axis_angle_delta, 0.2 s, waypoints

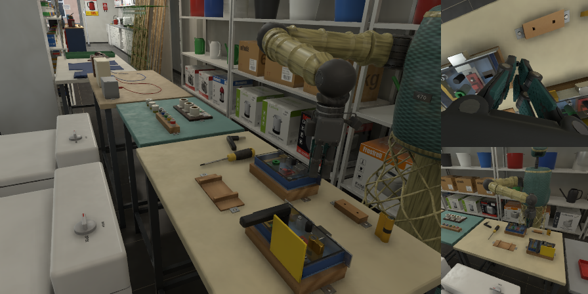R 703 108 98, 1 0 -100, 54 84 1, 8. Camera 1216 625 452, -38 -83 -40, -91 41 2

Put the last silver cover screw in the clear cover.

position: 1.5 -1.1 0.4; rotation: -0.02 0.00 1.00 21.5; gripper: 0.0
